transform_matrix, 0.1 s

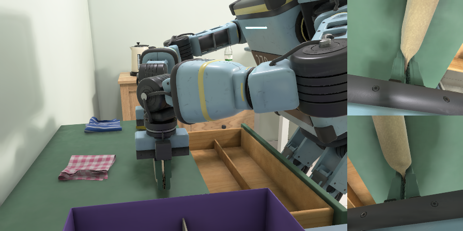R 488 102 821, 0 -1 -100, 100 1 0, 4. L 489 322 820, 0 0 -100, -100 -1 0, 5. Base. Camera 526 922 1153, -10 -95 -28, -99 12 -4
right matrix: -0.008 1.000 0.002 0.488 1.000 0.008 -0.008 0.102 -0.009 0.002 -1.000 0.821; gripper: 0.004
left matrix: 0.010 -1.000 0.002 0.489 -1.000 -0.010 0.000 0.322 0.000 -0.002 -1.000 0.820; gripper: 0.005
base: 0.000 0.000 0.000

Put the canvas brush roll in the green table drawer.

right matrix: -0.008 1.000 -0.007 0.485 1.000 0.008 -0.008 0.096 -0.008 -0.007 -1.000 0.823; gripper: 0.005
left matrix: 0.010 -1.000 -0.002 0.486 -1.000 -0.010 0.000 0.316 0.000 0.002 -1.000 0.821
